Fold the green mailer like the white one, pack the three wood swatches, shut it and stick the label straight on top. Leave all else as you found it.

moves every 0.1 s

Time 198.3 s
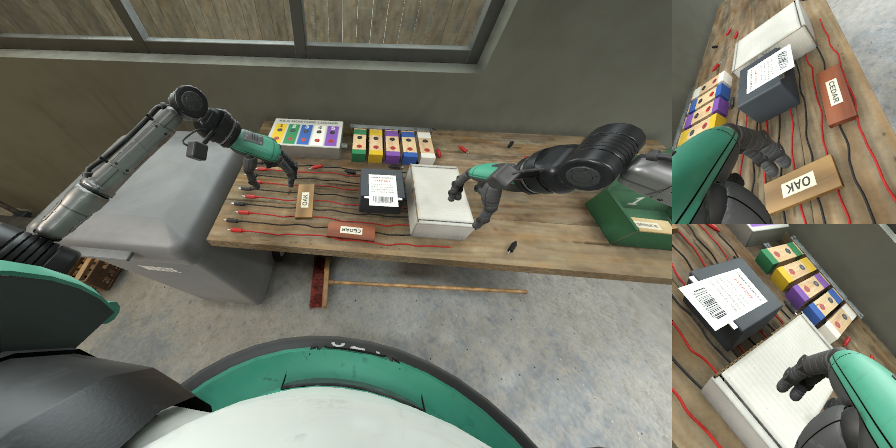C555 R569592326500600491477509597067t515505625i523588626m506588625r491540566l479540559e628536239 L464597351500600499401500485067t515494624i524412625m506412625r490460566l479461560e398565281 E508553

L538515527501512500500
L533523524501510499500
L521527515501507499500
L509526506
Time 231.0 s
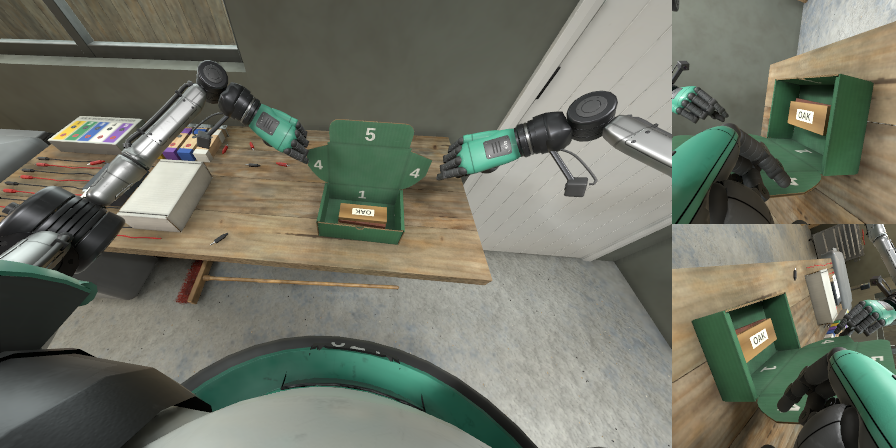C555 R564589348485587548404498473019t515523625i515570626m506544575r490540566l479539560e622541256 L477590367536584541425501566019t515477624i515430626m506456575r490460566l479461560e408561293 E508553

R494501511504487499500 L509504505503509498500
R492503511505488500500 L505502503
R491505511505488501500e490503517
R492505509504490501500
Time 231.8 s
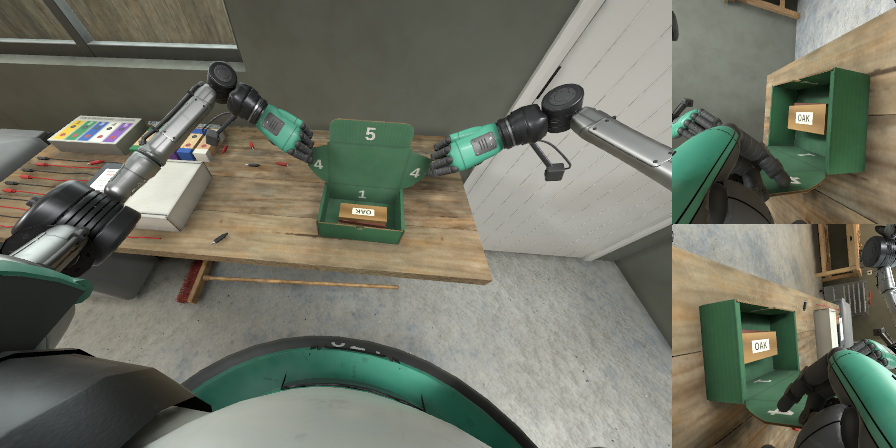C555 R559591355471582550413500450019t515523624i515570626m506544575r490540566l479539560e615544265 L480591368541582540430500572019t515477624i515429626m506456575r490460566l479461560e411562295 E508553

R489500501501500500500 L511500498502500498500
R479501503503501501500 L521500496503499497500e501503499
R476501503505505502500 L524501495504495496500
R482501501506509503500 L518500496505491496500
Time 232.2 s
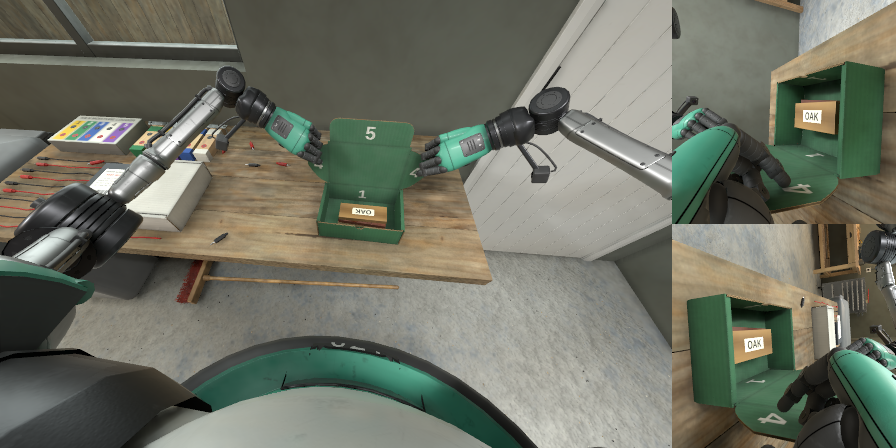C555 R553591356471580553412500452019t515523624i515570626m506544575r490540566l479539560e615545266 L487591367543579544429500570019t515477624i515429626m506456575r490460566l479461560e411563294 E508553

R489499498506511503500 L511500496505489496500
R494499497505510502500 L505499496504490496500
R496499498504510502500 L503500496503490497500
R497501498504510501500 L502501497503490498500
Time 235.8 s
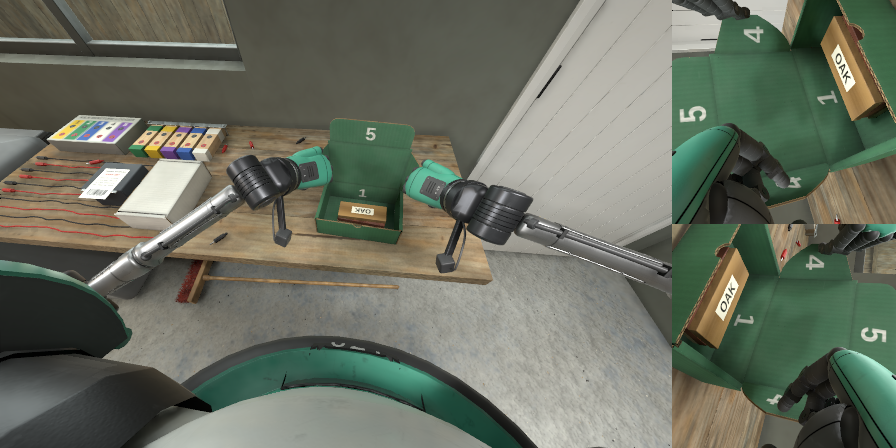C555 R549591339540565565415500553018t515524625i515570626m506544574r490540566l479539560e621552248 L486591350479564574404500472018t515476624i515430625m507456574r490460566l479461559e403579268 E508553

R500495498499503503500t500503500i500498500 L496499499497499497500t500506500i500495500
R501491498498507506500t501509498i501491498m500500498r500501498l500500499 L492498501493497493500
R501486499497511509500t500503499i500497499m500499500r500501500l500499500 L487497504489495490500i500495500
R501484500497514511500t501509498i501492498m500500498r500500498l500500499 L485497505486495489500i500498500
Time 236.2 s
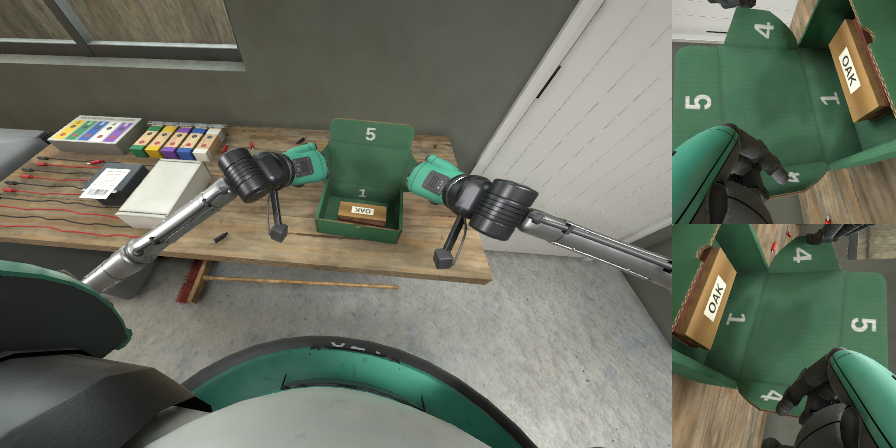C555 R549588338541569560420495560009t516529623i516564624m506544573r490541565l479539559e621552249 L483590351482572567405505469026t515482624i515425625m507456574r490460566l479461559e401578268 E508553

R502482500497515512500t499497501i499503501m500500501r500500501l500500501 L484497506485495488500e494494499
R502482499496516513500 L484497506485494487500
R502482499496515513500 L484497505485494487500
R502484501496515512500 L484497505484494487500
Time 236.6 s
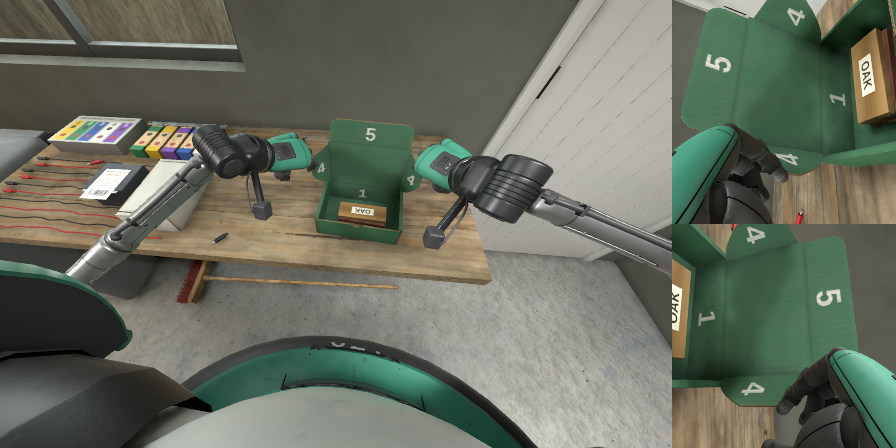C555 R550582338539579547437486576013t515527624i515567625m506544574r490540566l479539560e620553252 L477590352491587549410514460027t515482624i515424625m507456574r490460566l479461559e398576268 E508553

R503484503496515512500t500499500e496498511 L486497506485494487500
R502485506496516512500 L488497507485494487500
R503486508496515512500 L490498507485494487500
R502487509497515512500 L491497507485494488500
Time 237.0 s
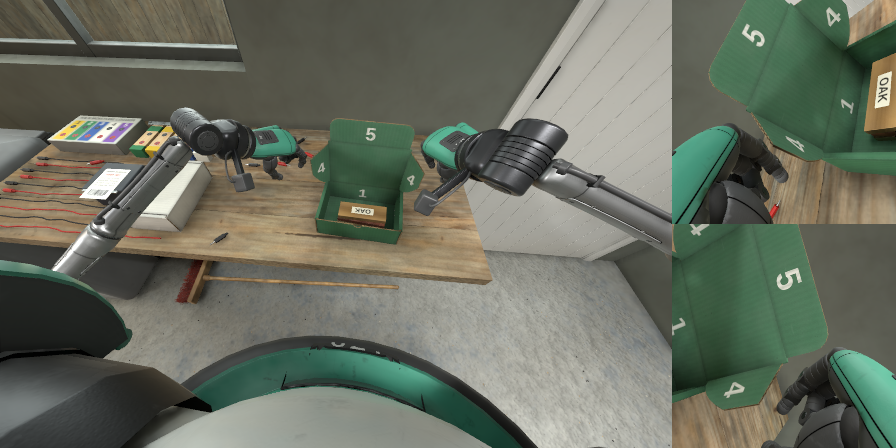C555 R551576339533588534457482589014t515527624i515567625m506544574r490541566l479539560e618553256 L472589354505595529416520449027t515482624i515424625m507456574r490460566l479461559e398575268 E508553

R502487511497515512500 L492498508485494488500
R502488513497515513500 L494497509485494487500
R502489515496515513500 L495498509485494487500
R502490516496515512500 L496498509485494487500
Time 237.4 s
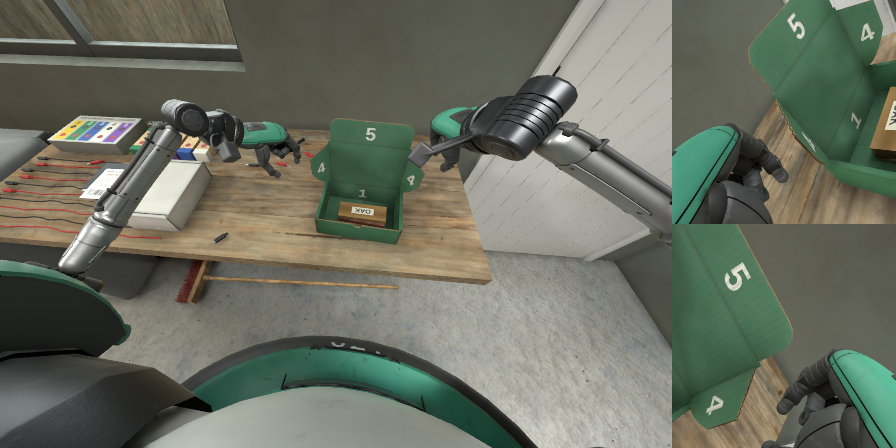C555 R551572344523595523480481596014t515526624i515567625m506544574r490541566l479539560e614554262 L470589356521597510425522438027t515482624i515424625m507456574r490460566l479461559e400575271 E508553

R502490516496515512500 L497498510485495488500
R501490516496515512500 L498498510485495487500
R498489517497516512500 L499498510485494487500
R491491518497515512500 L499499510485494488500
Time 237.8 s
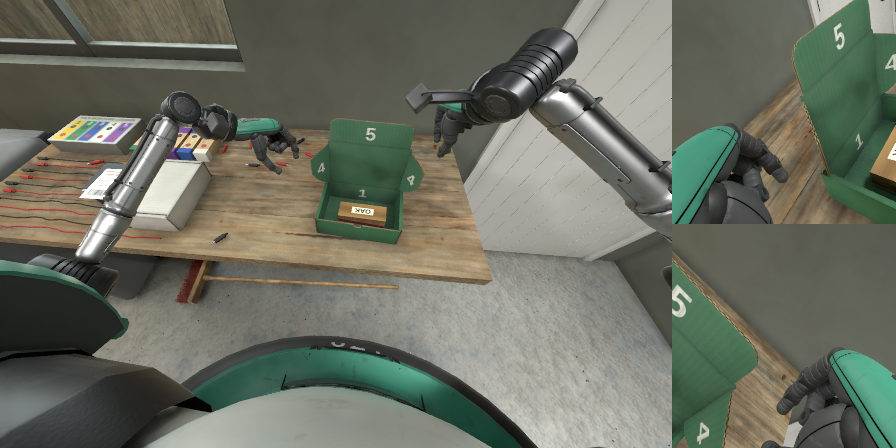C555 R551568350510599514504486599014t515526624i515567625m506544574r490541566l479539560e608555269 L470588360538592491434521428027t515482624i515424625m507456574r490460566l479461559e404576275 E508553

R475493518498511510500 L499499510485494488500
R459495516498507506500e467499532 L499499510485494487500
R448498514499504503500e462497533 L500500510485494487500
R446499512 L500499510486494488500
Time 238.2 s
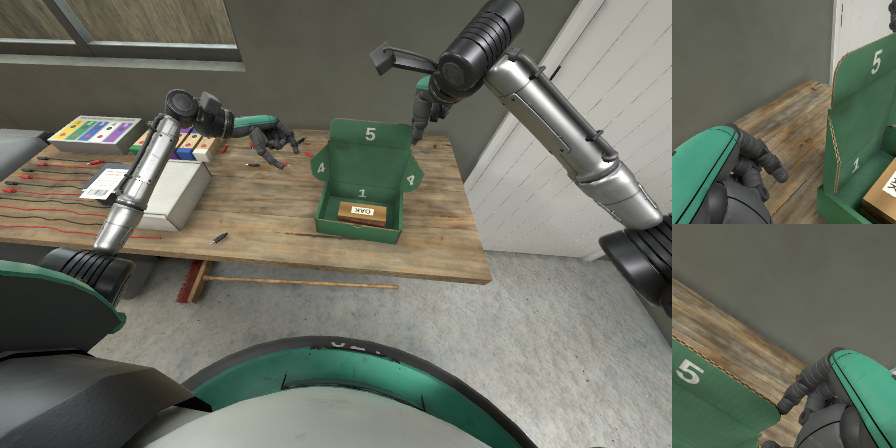C555 R539566356502599510517490598014t515526624i515567625m506544574r490541566l479539560e596555281 L470587363553582478442516420027t515482624i515424625m507456574r490460566l479461559e408577279 E508553

R454500509 L500499510486494488500
R466499506 L501499509485494487500
R483499503 L501499509485494487500
L501500509486494488500
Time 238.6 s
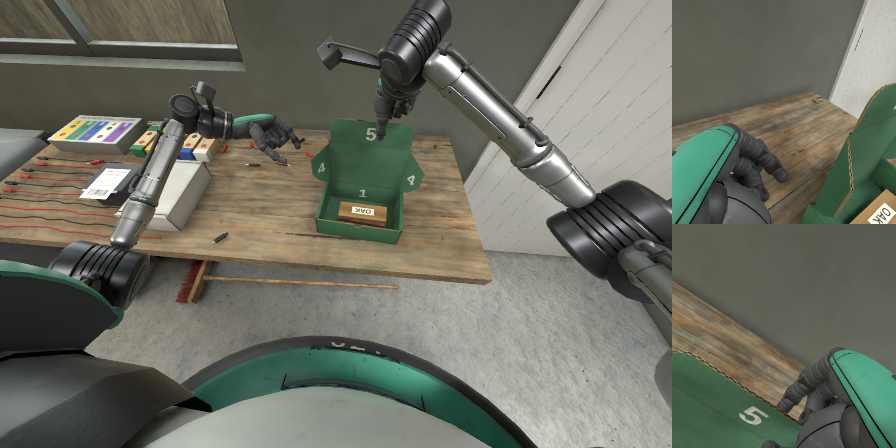C555 R522566359502599510518490598014t515526624i515567625m506544574r490541566l479539560e585554288 L471586366569565468451508413027t515482624i515424625m507456574r490460566l479461559e412577282 E508553

L501500507488495490500
L501500505491497493500
L501500503495498496500
hold
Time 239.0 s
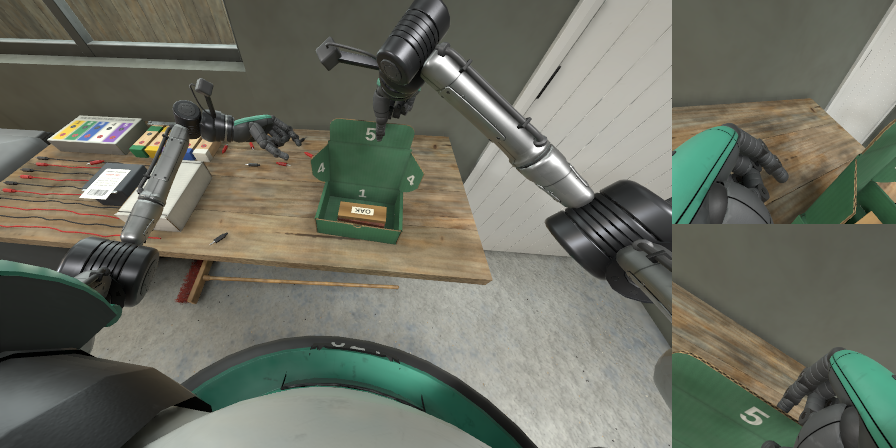C555 R522566359501599510518490598014t515526624i515567625m506544574r490541566l479539560e584554288 L472586369578550463457500410027t515482624i515424625m507456574r490460566l479461559e415578283 E508553

hold
hold
Rt500505500i500495500
hold
Rt500505500i500495500
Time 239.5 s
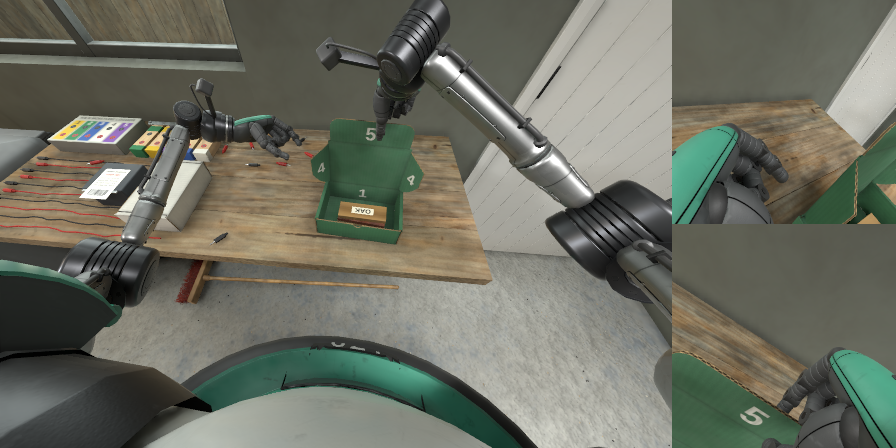C555 R522566359501599510518490598009t515530624i515564625m506544574r490541566l479539560e585554288 L472586369578550463458500409027t515482624i515424625m507456574r490460566l479461559e415578283 E508553

Rt500504500i500495500
Rt500504500i500495500
Rt500504500i501495500
Rt500504500i501494500
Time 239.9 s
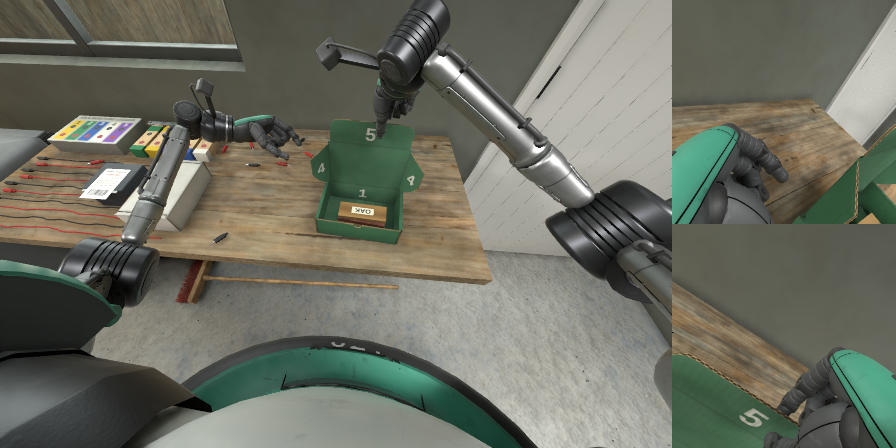C555 R522566359501599510518490598002t515534624i516559626m506544574r490541566l479539560e585554288 L472586369578550463458500409027t515482624i515424625m507456574r490460566l479461559e415578283 E508553

Rt500504500i501494500
Rt500504500i501494500
Rt500504500i501495499
Rt500505500i500499499
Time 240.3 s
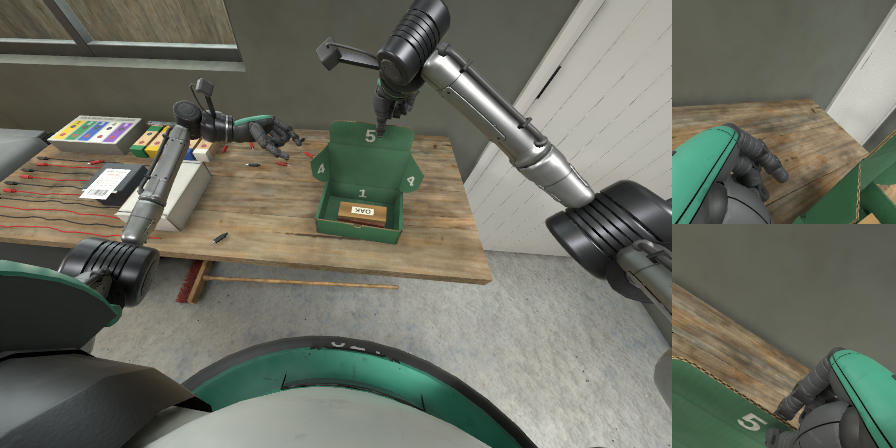C555 R522566359501599510518490598000t515538625i517554626m506544574r490541566l479539560e585554288 L472586369578550463458500409027t515482624i515424625m507456574r490460566l479461559e415578283 E508553

Rt501505498i501492497l500500499
Rt502516494i503482493m500500497r500500497l500500497
Rt503524489i505472487
Rt503527487i505471485m500500497r500500497l501500497
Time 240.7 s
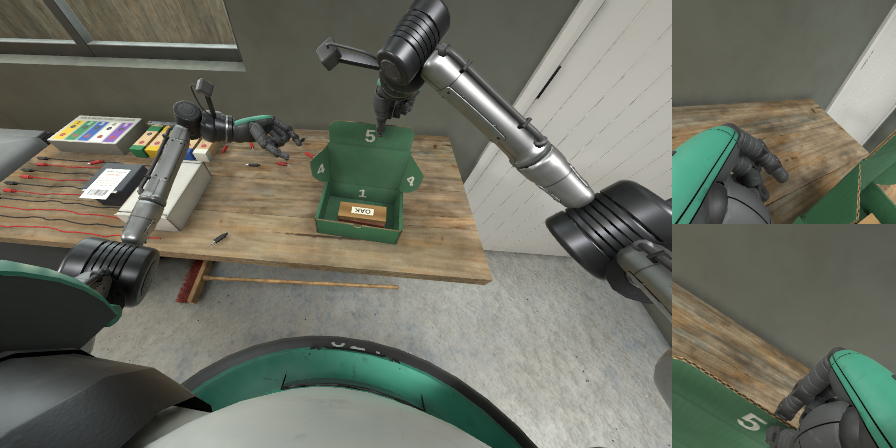C555 R522566359501599510518490598000t515540624i517552626m506544572r490541564l478539558e585554288 L472586369578550463458500409027t515482624i515424625m507456574r490460566l479461559e415578283 E508553

Rm500500497r500500497l501501498
R499500497504500499500m500500497r500500497l501501498
R498501493511500497500m500500497r500500497l500500498
R498502490517500496500m500500497r500500497l500500498 L500499499
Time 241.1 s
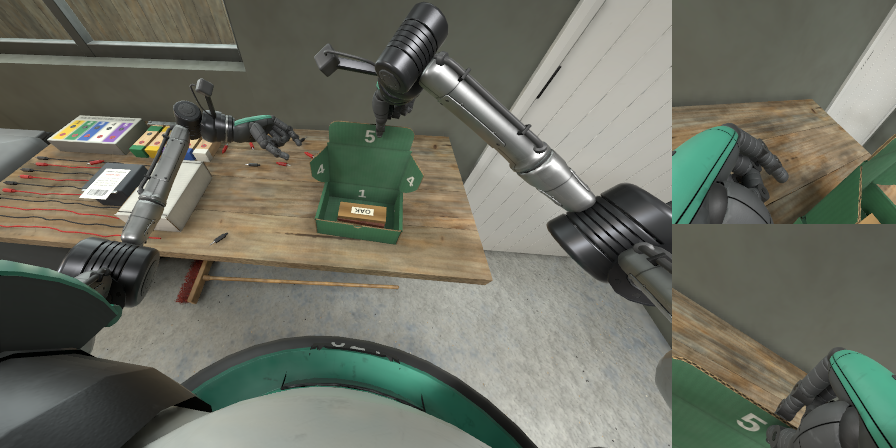C555 R522566358503599517518483597000t515540624i517552626m506544569r490540561l479540555e586556287 L472586369578550463458500409027t515482624i515424625m507456574r490460566l479461559e415578283 E508553

R498503490519500496500
R499504491520500496500m500500497r500501497l500501498
R499505491520500496500e513507488
R498507490520499496500i505471485m500500497l500501498
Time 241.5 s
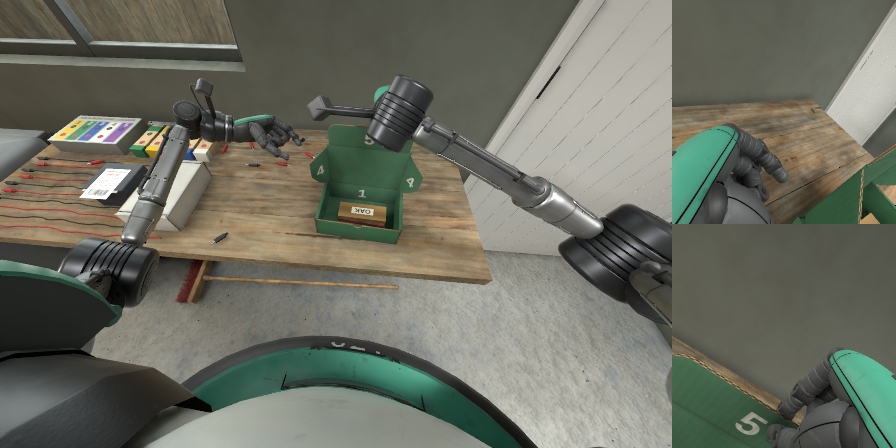C555 R521566356508590543516456588000t515541624i517552626m506544565r490541558l479541553e591559282 L472586369578550463458500409027t515482624i515424625m507456574r490460566l479461559e415578283 E508553

R498510490521499496500m500501498r499501499
R498512488520500496500
R498515487519500495500
R498519488519500495500t504524489r500501499e505511489
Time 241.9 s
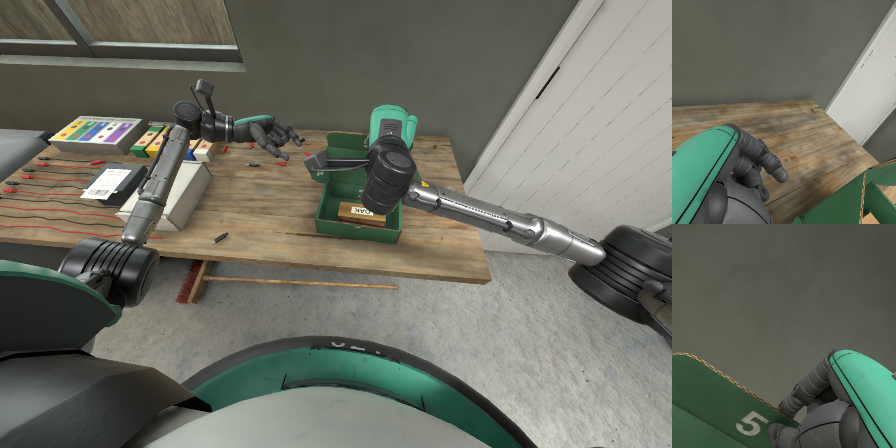C555 R520568352511573567513432572000t515542623i517553626m506545563r490542557l478541551e594563278 L472586369578550463458500409027t515482624i515424625m507456574r490460566l479461559e415578284 E508553

R498522489519500495500e503511490
R499525491518500496500e501512490
R499528492515500496500e498513491
R499530493512500497500t503522490e497512492
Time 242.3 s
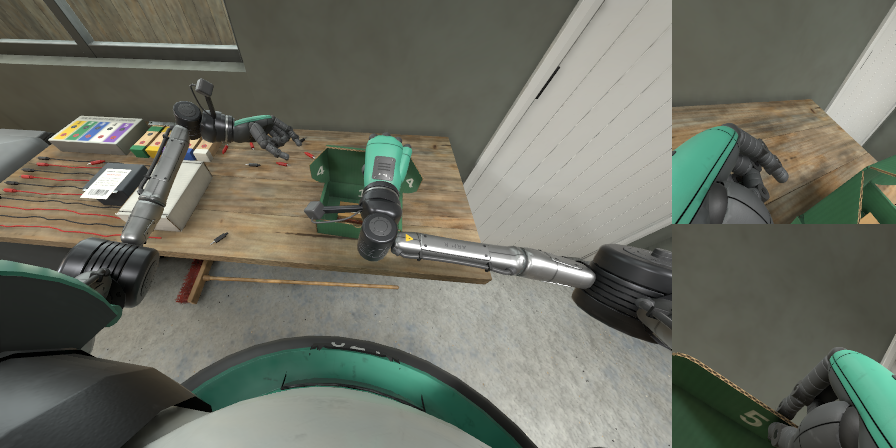C555 R519573347514552584510415551000t515542623i516554626m506545563r490543556l478541551e595568274 L472586369578550463458500409027t515482624i515424625m507456574r490460566l479461559e415578284 E508553

R500528496509500497500e496510494
R500522499505500498500t503525488e496507496
Re497504499
R501512503
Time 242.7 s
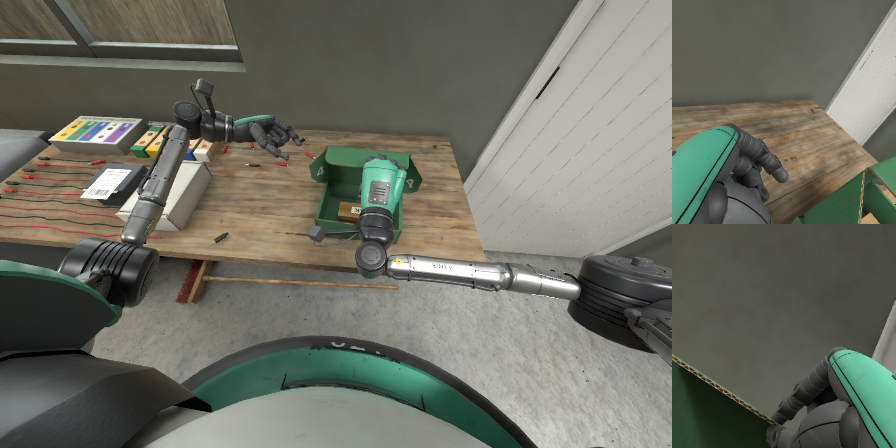C555 R519578345515542590508409541000t515540624i516555626m506545563r490543556l478541551e594570273 L472586369578550463458500409027t515482624i515424625m507456574r490460566l479461559e415578284 E508553

L500501502
hold
R501509504497501500500
R501510503t502519492i504475489
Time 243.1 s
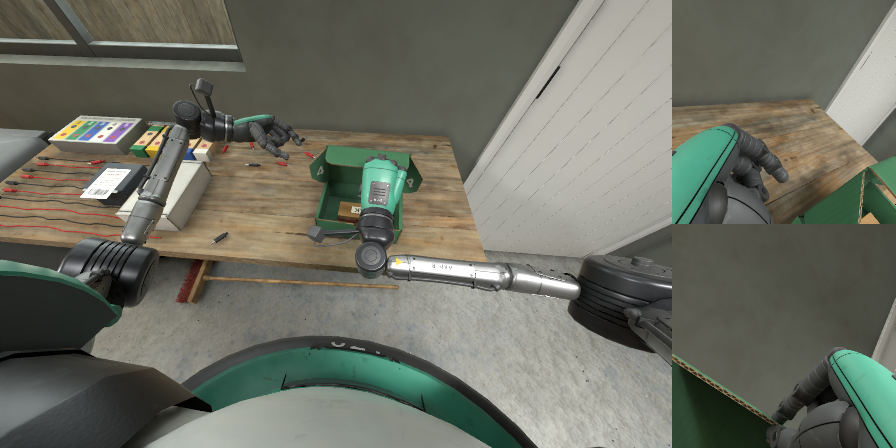C555 R519578345515541590508409540000t515540624i516555626m506545563r490543556l478541551e594570273 L472586369578550463458500409027t515482624i515424625m507456574r490460566l479461559e415578284 E508553

R501512501t501507498i502491498
R500515498495500500500t500499500i500501500
R500515497494500500500t500499500
R500513496t500499499i499499499
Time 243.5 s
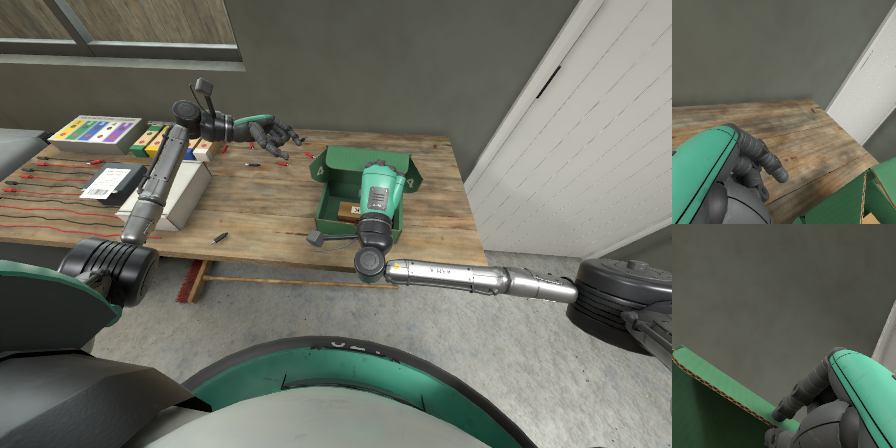C555 R519582343515544589508410543000t515536625i516559627m506545563r490543556l478541551e594571271 L472586369578550463458500409027t515482624i515424625m507456574r490460566l479461559e415578283 E508553

R500511495496501500500t500500499i499500499
R500511494496501500500t500498499i499505499m500500502r500499501l500499501
R500513497494500500500t500492499i499510497m500499505r500497503l500499504
R501516501493500501500t500489499i499512495m500497505r500498506l500499503
